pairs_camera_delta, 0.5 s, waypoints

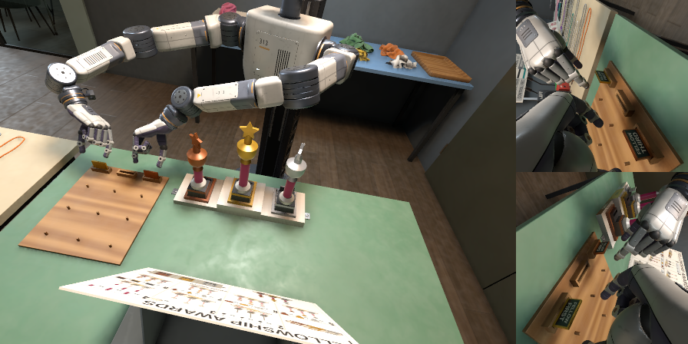R -504 -64 772, -17 97 15, 98 18 -2, 38, tips 15 10 124, 15 84 126, 6 43 74, -10 40 66, -21 39 60. L -339 -33 770, -18 97 16, 98 18 -2, 38, tips 15 -10 124, 15 -83 125, 7 -43 74, -9 -40 66, -21 -39 60. Base. Camera 1417, 12 -71 -69

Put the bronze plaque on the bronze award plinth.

R: position x=+0 y=+0 z=+0 thumb thumb_x=+0 thumb_y=-1 thumb_z=+0 index index_x=+0 index_y=+1 index_z=+0 middle middle_x=+0 middle_y=+0 middle_z=+0 little little_x=+0 little_y=+0 little_z=+0 | L: position x=-3 y=+25 z=+23 grip=-1 thumb thumb_x=+0 thumb_y=+0 thumb_z=+0 index index_x=+0 index_y=+0 index_z=+0 middle middle_x=+0 middle_y=+0 middle_z=+0 ring ring_x=+0 ring_y=+0 ring_z=+0 little little_x=+0 little_y=+0 little_z=+0 | base forward=+0 left=+0 turn_left=+0.0
